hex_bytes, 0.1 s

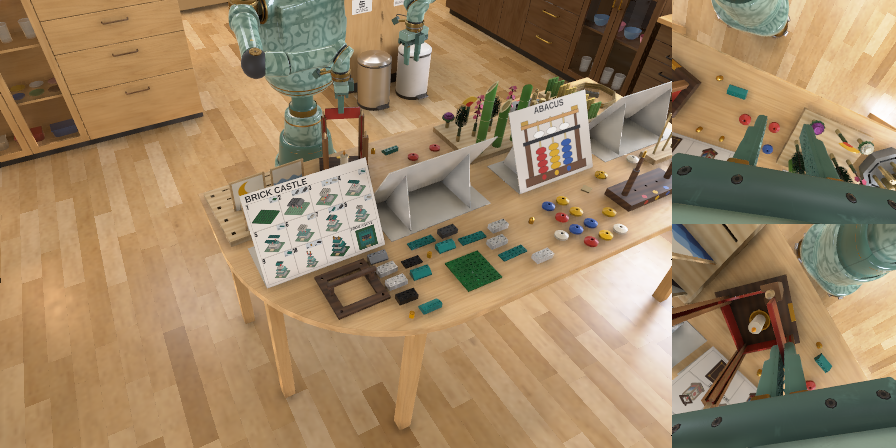R -2 946 1598, 0 100 0, -6 0 100, 4. L 275 879 1843, 0 100 0, 80 0 59, 40. Base. Camera 1209, -1 69 72, 100 2 0

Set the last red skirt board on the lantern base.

7FE80288B800800800F21800800800800800800A1F800800800
